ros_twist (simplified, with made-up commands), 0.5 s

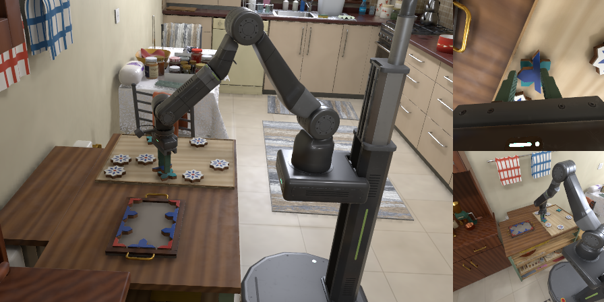R 594 63 59, 0 0 -100, 51 -86 1, 38. Base. Camera 425 1395 787, -3 -90 -44, -100 1 5

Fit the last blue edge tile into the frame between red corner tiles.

twist: {linear: {x: 0.013, y: 0.236, z: -0.005}, angular: {x: 0.00, y: 0.01, z: -0.62}}
gripper: {position: 0.028}
cmd_vel: {linear: {x: 0.000, y: 0.000}, angular: {z: 0.000}}
